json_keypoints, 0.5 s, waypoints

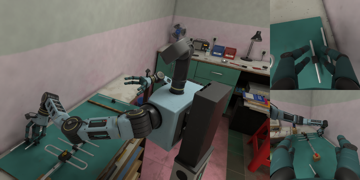R 385 -80 278, 19 98 -7, 98 -18 12, 112, tips 19 -66 131, 19 66 131, -19 66 131, -19 -66 131. L 582 467 72, -4 56 -83, 100 7 0, 26, tips 19 22 131, 19 -21 131, -19 -22 131, -19 21 131. Base. Camera -279 718 804, 55 -69 -47, -75 -66 9
{"right": {"points": [362.5, -197.2, 287.0, 320.6, -67.9, 270.8, 449.3, -91.4, 286.2], "thumb": [18.6, -65.8, 131.2], "index": [18.6, 65.7, 131.2], "middle": [-18.6, 65.7, 131.2], "ring": [-18.6, -65.7, 131.2]}, "left": {"points": [586.3, 399.8, 171.4, 605.0, 468.6, 72.0, 558.7, 465.5, 72.0], "thumb": [18.6, 21.6, 130.9], "index": [18.6, -21.1, 130.8], "middle": [-18.6, -21.6, 131.2], "ring": [-18.6, 20.9, 130.7]}, "base": [0.0, 0.0, 0.000]}

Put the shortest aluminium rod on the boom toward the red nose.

{"right": {"points": [362.6, -197.3, 287.0, 320.8, -68.0, 270.8, 449.4, -91.4, 286.2]}, "left": {"points": [586.0, 399.8, 150.3, 605.1, 468.2, 50.8, 558.5, 465.2, 50.7], "index": [18.6, -21.1, 131.1], "middle": [-18.6, -21.4, 130.7], "ring": [-18.6, 21.2, 130.8]}, "base": [-0.1, -0.2, 0.000]}
